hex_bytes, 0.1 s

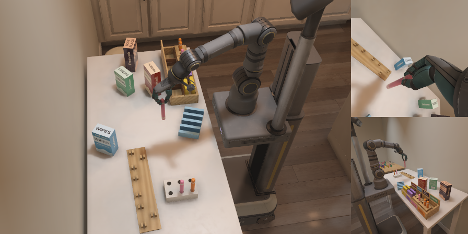R -45 1062 985, 0 100 0, -99 0 -16, 8, tips 12 28 105, 17 49 106, 3 49 106. Base. Camera 1373, 0 76 65, 100 -1 0

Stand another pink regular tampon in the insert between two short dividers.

6D282B7F9800800800FFF800800800800800800800800800800800800
